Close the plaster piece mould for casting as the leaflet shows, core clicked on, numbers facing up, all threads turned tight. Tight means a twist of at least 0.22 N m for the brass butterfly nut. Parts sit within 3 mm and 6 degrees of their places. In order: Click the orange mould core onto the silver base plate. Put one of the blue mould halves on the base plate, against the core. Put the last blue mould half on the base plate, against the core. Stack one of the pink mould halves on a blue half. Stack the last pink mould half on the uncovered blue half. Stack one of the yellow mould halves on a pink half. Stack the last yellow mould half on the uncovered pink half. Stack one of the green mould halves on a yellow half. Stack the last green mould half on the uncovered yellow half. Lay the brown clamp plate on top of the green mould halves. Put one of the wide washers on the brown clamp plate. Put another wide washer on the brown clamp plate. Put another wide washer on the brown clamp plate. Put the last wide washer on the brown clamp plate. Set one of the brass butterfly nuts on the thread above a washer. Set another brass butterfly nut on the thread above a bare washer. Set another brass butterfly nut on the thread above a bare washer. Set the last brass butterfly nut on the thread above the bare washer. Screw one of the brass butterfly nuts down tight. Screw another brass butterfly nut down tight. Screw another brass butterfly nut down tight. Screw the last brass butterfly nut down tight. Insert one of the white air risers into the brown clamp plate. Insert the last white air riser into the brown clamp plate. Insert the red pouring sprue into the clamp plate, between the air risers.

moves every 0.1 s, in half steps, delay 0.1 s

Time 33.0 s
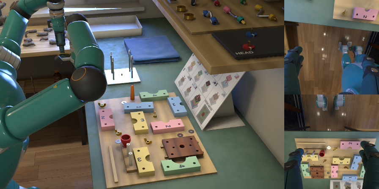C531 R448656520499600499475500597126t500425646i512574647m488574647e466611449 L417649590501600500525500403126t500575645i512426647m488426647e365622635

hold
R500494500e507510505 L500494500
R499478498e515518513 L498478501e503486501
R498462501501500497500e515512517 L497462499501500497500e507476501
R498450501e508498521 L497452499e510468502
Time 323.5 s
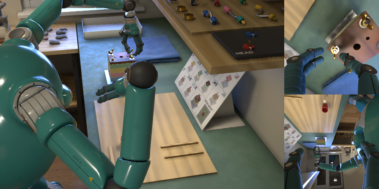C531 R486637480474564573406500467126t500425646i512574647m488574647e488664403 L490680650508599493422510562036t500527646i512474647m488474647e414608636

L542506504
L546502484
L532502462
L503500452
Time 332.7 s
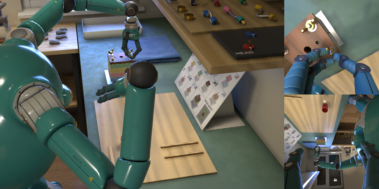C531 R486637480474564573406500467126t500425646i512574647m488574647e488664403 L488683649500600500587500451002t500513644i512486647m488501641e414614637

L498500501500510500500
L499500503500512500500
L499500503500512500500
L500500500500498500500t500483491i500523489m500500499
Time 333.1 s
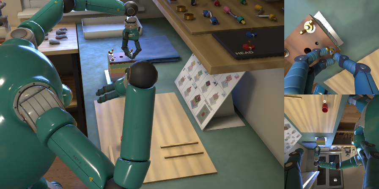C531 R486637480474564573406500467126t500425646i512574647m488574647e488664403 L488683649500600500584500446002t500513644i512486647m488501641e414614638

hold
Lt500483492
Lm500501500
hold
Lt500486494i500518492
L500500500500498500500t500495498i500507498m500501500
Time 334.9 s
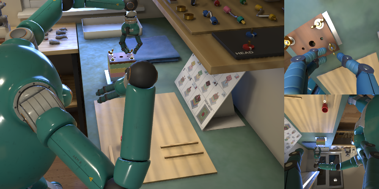C531 R486637480474564573406500467126t500425646i512574647m488574647e488664403 L487675649499600500596501473023t500521645i512480647m488481647e413611637

L480488514501424502500
L477492516500414504500e487488500
L477494516500410504500e487488500
L477496516499410503500e481492503
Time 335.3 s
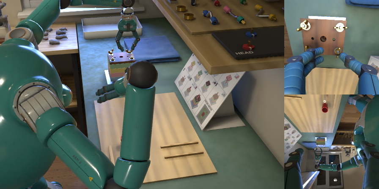C531 R486637480474564573406500467126t500425646i512574647m488574647e488664403 L482673653498600499593502535036t500527645i512474647m488474647e410608638

L475498517499410503500e479494504
L475496517497408504500e484494504
L477496516497408504500
L477496516499410503500
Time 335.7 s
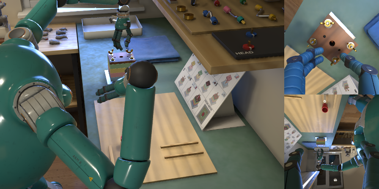C531 R486637480474564573406500467126t500425646i512574647m488574647e488664403 L477672656498600496549505587037t500527645i512474647m488474647e406607638

L474498515498410501500
L474496515496410500500
L475496517496408500500
L477496516498408501500
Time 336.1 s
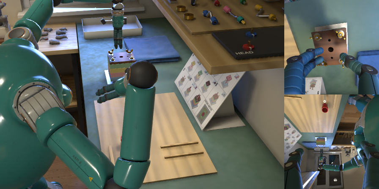C531 R486637480474564573406500467126t500425646i512574647m488574647e488664403 L471671660502600493481507598037t500527645i512474647m488474647e399607640

L476498514498410501500e467490501
L474498515497412499500
L476500514497416499500
L481506512499430498500
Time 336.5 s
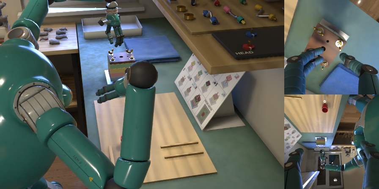C531 R486637480474564573406500467126t500425646i512574647m488574647e488664403 L466671663507600494425509565037t500527645i512474647m488474647e392606640

L487512509499446498500
L491514504499468498500
L496512502500486500500
L498508501
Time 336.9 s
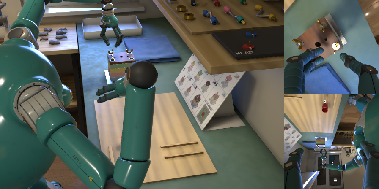C531 R486637480474564573406500467126t500425646i512574647m488574647e488664403 L464674664509599496410510542037t500527645i512474647m488474647e388607641

L500504500500498500500
hold
hold
L498514501500502500500
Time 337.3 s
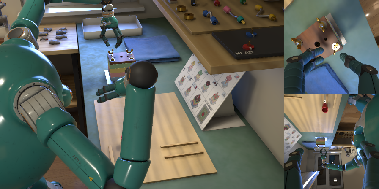C531 R486637480474564573406500467126t500425646i512574647m488574647e488664403 L464674664510599496410510541037t500527645i512474647m488474647e388607641

L498528501
L498532501
L504526500
L522516505
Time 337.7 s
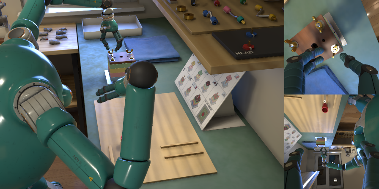C531 R486637480474564572406500467126t500425646i512574647m488574647e488664403 L464680664509599496410510542037t500527645i512474647m488474647e389608641

L543508505
L545502487e544494494
L531500464
L506498450t500497500
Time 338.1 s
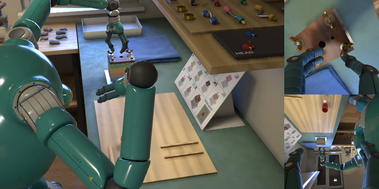C531 R486637480474564572406500467126t500425646i512574647m488574647e488664403 L472681662509599496410510542040t500530646i512474647m488474647e397608641

L478500451
L455500473t500497500
L445502503
L461502533t500502500
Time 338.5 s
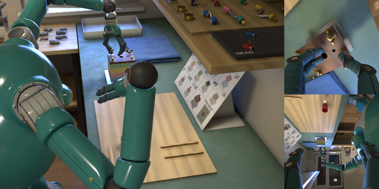C531 R486637480474564573406500467126t500425646i512574647m488574647e488664403 L465681657510599496410510542033t500523645i512474647m488474647e388607641

L483502551t500504500
L515502548
L540502531t500504501
L549500500
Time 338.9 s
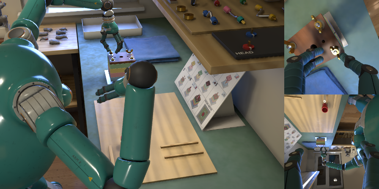C531 R486637480474564573406500467126t500425646i512574647m488574647e488664403 L467682666509599495410510542038t500529646i512474647m488474647e393609641

L542500472
L520500454e506488495
L492500448t500496499
L462500459t500495499
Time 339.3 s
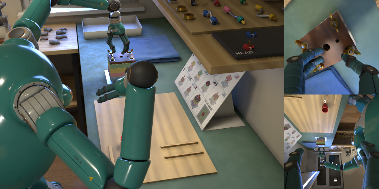C531 R487637480474564572406500467126t500425646i512574647m488574647e488664403 L471682658510599496410510543038t500529646i512474647m488474647e395607641

L445498485
L449504519
L469504545t500503501
L501504551t500504501
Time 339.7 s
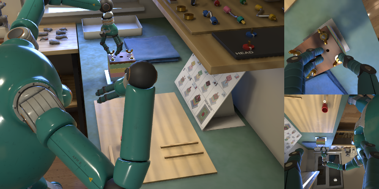C531 R486637480474564573406500467126t500425646i512574647m488574647e488664403 L463682660510599496410511542033t500524645i512474647m488474647e387608641

L528502542t500505501
L546500515
L547500488
L531500463
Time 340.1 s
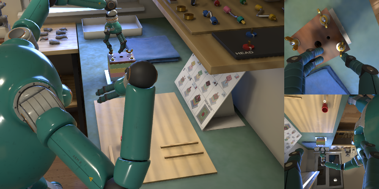C531 R486637480474564572406500467126t500425646i512574647m488574647e488664403 L470682664509599496410510542041t500531646i512474647m488474647e396608641

L506500450t500497499
L477500453t500496499e467488501
L452500470t500496499e450492503
L445502503
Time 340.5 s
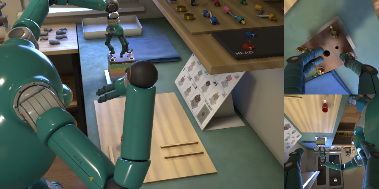C531 R487637480474564573406500467126t500425646i512574647m488574647e488664403 L468681656510599496410511543034t500525645i512474647m488474647e391606641

L456506533
L485504550t500503501
L513504549t500504501
L537502529t500504501
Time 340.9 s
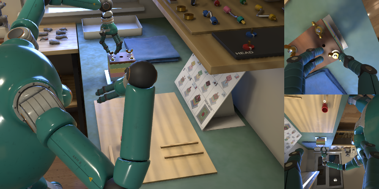C531 R486637480474564573406500467126t500425646i512574647m488574647e488664403 L464682664509599496410510542036t500527645i512474647m488474647e390608641

L550502502
L540500473
L520500454
L489500452t500496500
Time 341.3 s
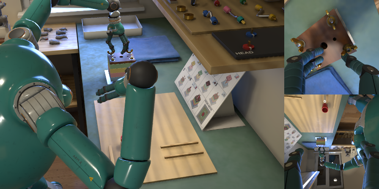C531 R487637480474564572406500467126t500425646i512574647m488574647e488664403 L472682661510599496410510542040t500531646i512474647m488474647e397608640

L462502459
L447502488t500497500
L450502520
L473504540t500503500
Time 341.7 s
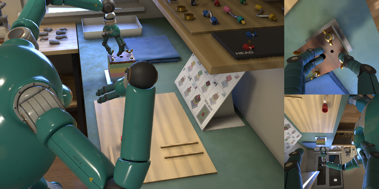C531 R486637480474564573406500467126t500425646i512574647m488574647e488664403 L464682657510599496410511543032t500523645i512474647m488474647e387608641

L496504547t500497500i500505500m500504500e515498499
L504504531502500504500t500496501i500511500m500511500
L503502514503500505500t500501500i500506500
L498504505503500505500i500506500m500505500
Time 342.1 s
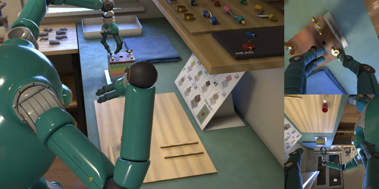C531 R486637480474564573406500467126t500425646i512574647m488574647e488664403 L464682664507600496410508542025t500523646i512481647m488481647e391607641

L496502504503500505500t500495499i500502499m500501499
L493502504504502507500t500485496i500509497m500506497
L494502501504502507500t500475490i500516493m500515493
L496502500504500507500t500472486i500520491m500520492
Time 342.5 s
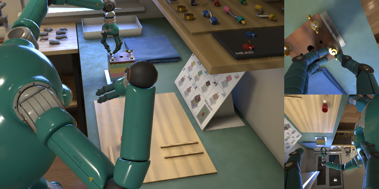C531 R486637480474564572406500467126t500425646i512574647m488574647e488664403 L462683665503600499410503543008t500514643i512489644m488489644e392607641

L500500500503500505500t500481490i500513494m500512495
Lt500490496i500509497m500505499
Lt500496499i500505499m500500501
Lt500502502i500500501m500496503
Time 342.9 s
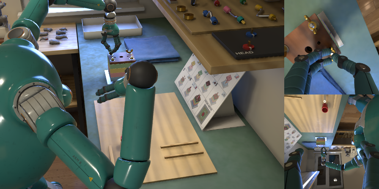C531 R486637480474564573406500467126t500425646i512574647m488574647e488664403 L462683665500600500410500543000t500509642i512491644m488494642e393607641

Lt500506503i500497502m500493503
L500502500500506500500t500506503i500496502
L502502499500546500500t500503502i500497502m500496502
L502500499500588500500t500503501i500495501m500496501
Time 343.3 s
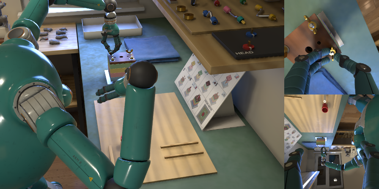C531 R486637480474564573406500467126t500425646i512574647m488574647e488664403 L463683665500600500417500556009t500514645i512488646m488488645e393607641

L503500496500602500500t500502501m500497501
L503500496500566500500
Lt500501500
hold
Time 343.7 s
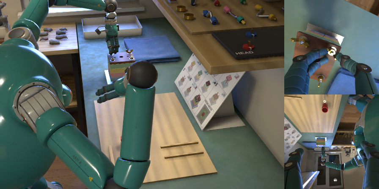C531 R486637480474564573406500467126t500425646i512574647m488574647e488664403 L463683664500600500453500588016t500517646i512484647m488485646e393608641

L500500500500502500500
L502500499500534500500t500499500
L501500497500578500500
L502500495500602500500
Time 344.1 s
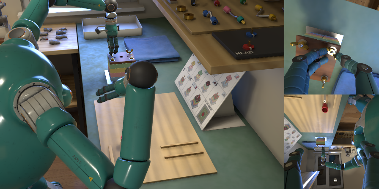C531 R486637480474564573406500467126t500425646i512574647m488574647e488664403 L463683664500600500480500598016t500518646i512484647m488485646e393609641

L499500494500608500500i500501500
L499500494499610498500t500498499e496498500
L499500494499610498500
L497500495500610500500
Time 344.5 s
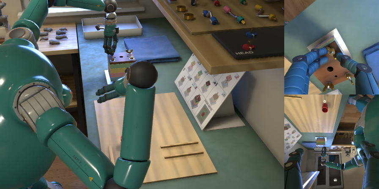C531 R486637480474564573406500467126t500425646i512574647m488574647e488664403 L463683663500600500559499581016t500517646i512484647m488485646e392609642

L496500496500610500500i500502500
L496500497500596500500t500498500
L496500497500578500500
L497500499500556500500t500497499i500503499
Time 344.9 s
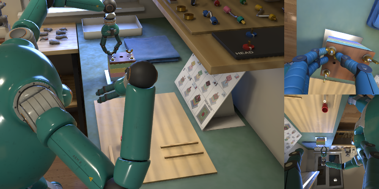C531 R486637480474564573406500467126t500425646i512574647m488574647e488664403 L462683662500600501597500522017t500518646i512483647m488485646e390611642

L497500499500538500500
L497500499500520500500
L499500498498508501500t500496499i500504498
hold
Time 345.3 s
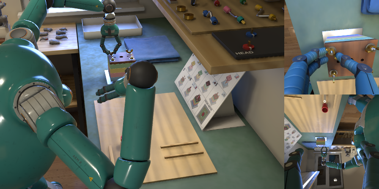C531 R486637480474564573406500467126t500425646i512574647m488574647e488664403 L462683662500600500600500504017t500518646i512483647m488485646e390611642

Li500505499
Li500503499m500501500
L499500498500508500500t500498499i500501499m500504500
L499500498500516500500t500499499i500501499
L497500499500522500500t500496499i500504499m500501500
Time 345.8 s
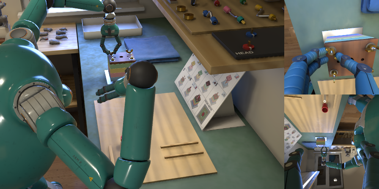C531 R486637480474564572406500467126t500425646i512574647m488574647e488664403 L462683662500600500600500500016t500518646i512482647m488487646e390611642

L497500499500524500500t500484494i500513496m500508496
L499500498500524500500t500473487i500522492m500516492e501492497
L497500499500524500500t500469482i500526488m500519489
L496498500500524500500t500472484m500513493
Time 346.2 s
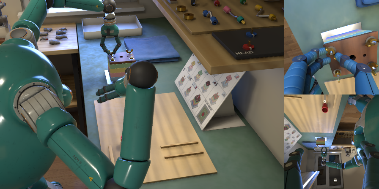C531 R487637480474564572406500467126t500425646i512574647m488574647e488664403 L462683662500600500599500483005t500513644i512484647m488498641e390610642

L494498501500524500500i500527487m500507497
L494496501500524500500t500475486i500526488m500506498
L495496503500524500500
L496498502500520500500
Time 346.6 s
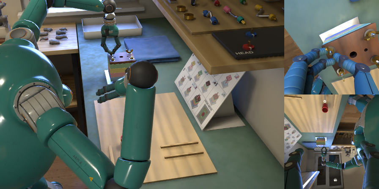C531 R487637480474564573406500467126t500425646i512574647m488574647e488664403 L462683662500600500594500467002t500512644i512485646m488502640e390611642

L496498502500514500500t500476487i500525489m500505498
L496498502500510500500t500477487i500524489m500504498
L496498502500510500500t500477488
L495498503502510499500m500503498
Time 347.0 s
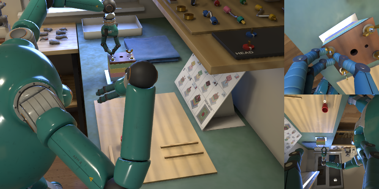C531 R487637480474564572406500467126t500425646i512574647m488574647e488664403 L461683662500600500591500459002t500512644i512484646m488502640e390611642

L495498503502510499500t500478488
L496498502500510500500i500523490
L496498502500510500500
L496498502500510500500
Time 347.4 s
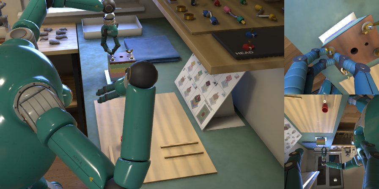C531 R487637480474564573406500467126t500425646i512574647m488574647e488664403 L461683662500600500588500453002t500513644i512484646m488502640e390611642

L500500500500498500500
Lt500478489m500503499
hold
hold
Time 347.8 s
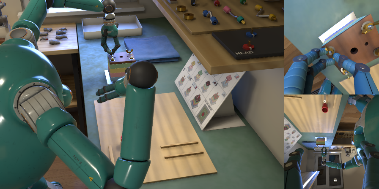C531 R486637480474564573406500467126t500425646i512574647m488574647e488664403 L461683662500600500589500454002t500512644i512484646m488501641e390611642

hold
L498500501500496500500t500487494i500515494m500503498
L498500501500492500500t500498499i500503499m500501500
L500500500500490500500t500501500i500499500m500499500
L500498500500488500500t500502499i500497500m500497500
